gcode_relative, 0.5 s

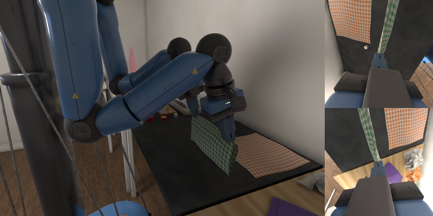R 411 -230 923, 29 5 -96, 95 11 29, 2. L 388 -38 922, 29 4 -96, -95 -11 -29, 2. Base. Camera 164 -630 1151, 17 93 -32, 98 -18 -1

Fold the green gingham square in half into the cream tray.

T1 G91 G1 X40.1 Y20.5 Z25.9 A0.4 B-3.5 C-0.1 S1.2
T2 G91 G1 X41.2 Y20.4 Z26.2 A0.6 B-3.5 C0.1 S0.0
